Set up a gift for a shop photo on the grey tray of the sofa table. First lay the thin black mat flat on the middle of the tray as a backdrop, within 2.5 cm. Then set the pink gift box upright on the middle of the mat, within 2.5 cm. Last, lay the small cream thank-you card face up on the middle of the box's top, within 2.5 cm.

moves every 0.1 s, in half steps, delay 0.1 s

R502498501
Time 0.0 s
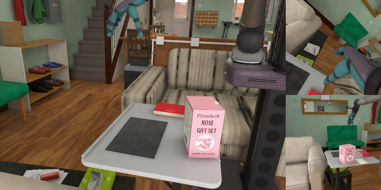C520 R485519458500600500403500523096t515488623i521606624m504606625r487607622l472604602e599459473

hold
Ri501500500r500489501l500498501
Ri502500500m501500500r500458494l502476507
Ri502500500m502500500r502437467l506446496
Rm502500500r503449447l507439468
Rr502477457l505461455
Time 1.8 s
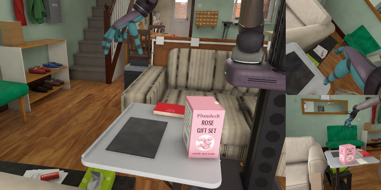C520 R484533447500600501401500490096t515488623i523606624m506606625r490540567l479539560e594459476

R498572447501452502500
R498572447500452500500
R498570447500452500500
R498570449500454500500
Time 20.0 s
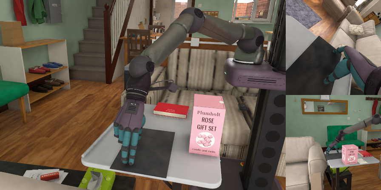C520 R496593395496600505478505402096t515488623i524606624m506606625r490540566l478539559e548506487

hold
R499494482
R494490462
R491488444
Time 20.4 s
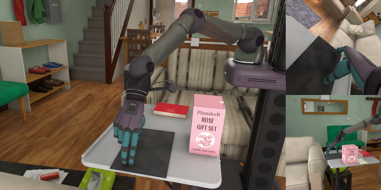C520 R496593392497600505478504402096t515488623i524606624m506606625r490540566l478539559e549508484

R490492447
R494500464
R499508488
R506508513
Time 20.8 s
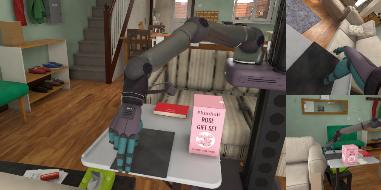C520 R494593385497600506478505402096t515488623i524606624m506607625r490540566l478539559e551515477

R512504530
R517498541
R520498542
R517498533
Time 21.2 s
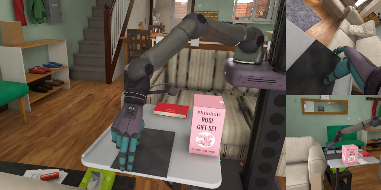C520 R496594389496600505478505402096t515488623i524606624m506607625r490540566l478539559e550511481

hold
Rm500498500
hold
hold
R513500517
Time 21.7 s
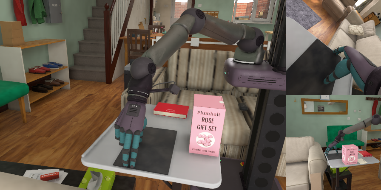C520 R497594392496600505478504402096t515488623i524606624m506607625r490540566l478539559e549507485

R523502537m500498500
R535502561
R541502574
R547500581m501496501
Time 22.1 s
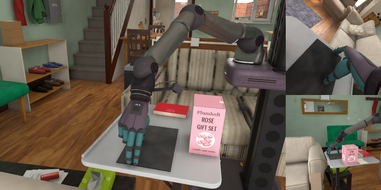C520 R500594397496600505478504402096t515488623i524606624m506608625r490540566l478539559e548502489

R547500581
R542500571i500499501
R535500559m501496501
R523500537m501495501
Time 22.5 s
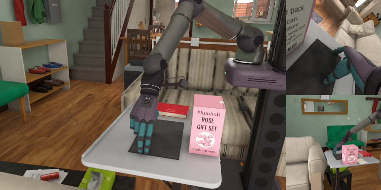C520 R507594410496600505478504402096t515488623i524606624m506608625r490540566l478539559e548492499

hold
Rm500495501
hold
hold
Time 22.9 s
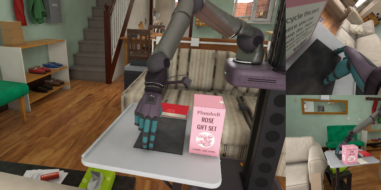C520 R510594414496600505478504402096t515488623i524604625m506607625r490540566l478539559e549489503

Ri500502499e493512506
hold
Re485524521
Ri500503499m501496502e484526523
R501498502i500504499
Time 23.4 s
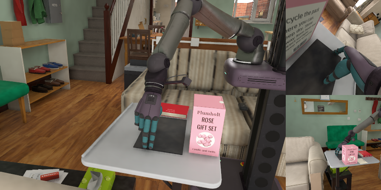C520 R510594414496600505478504402096t515488623i524603625m506606625r490540566l478539559e547492506

R500486500500508500500e497502505
R501472496500518500500
R502450493500528500500i500499500m500497500
R504430493498536501500m499502499
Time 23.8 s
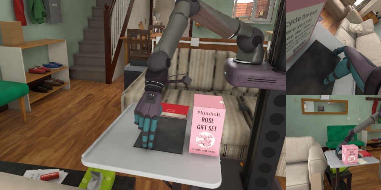C520 R510593414497600505475504403096t515488623i524607624m507603627r490540566l478539559e547491507

R507422496498542501500
R508418500498544501500m499503499
R511418501498546501500m500502499
R511416501498546501500
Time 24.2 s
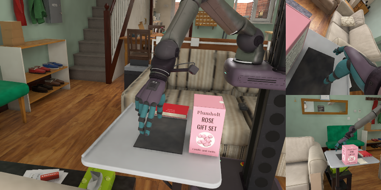C520 R510581413498600505453503412096t515488623i524606624m506605626r490540566l478539559e557477500

R513418501498546501500
R515422502498544501500
R519428501499544502500
R525434501501544502500
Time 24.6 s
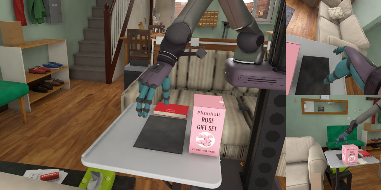C520 R512567413499600504431502427096t515488623i524606624m506606625r490540566l478539559e572464492

R533440499500544500500
R539448498500544500500
R545456496498546501500
R550464495499546502500
